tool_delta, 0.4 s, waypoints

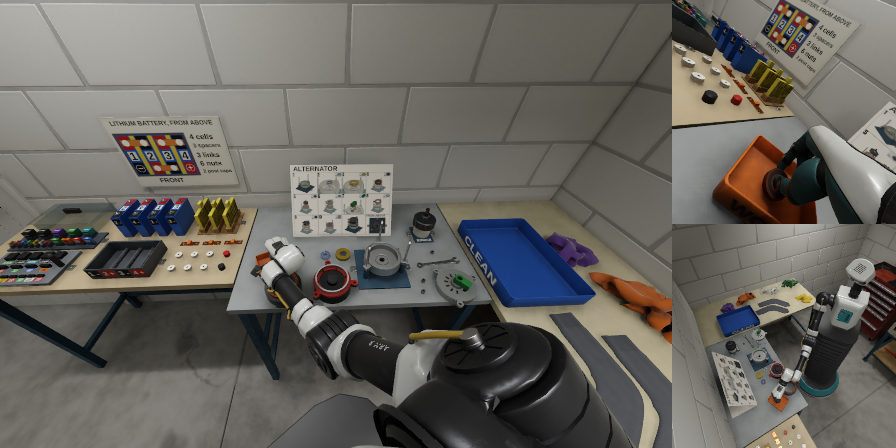R -235 699 597, -18 94 29, -50 -34 80, 0, tips 13 35 124, 16 56 125, 6 45 63, -11 43 56, -22 42 51. Base. Head -37 41. Camera 733, 0 66 75, 100 0 0

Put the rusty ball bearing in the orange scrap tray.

R500498504500500500499t505512496i502490496r500499500l501499500 B500500500
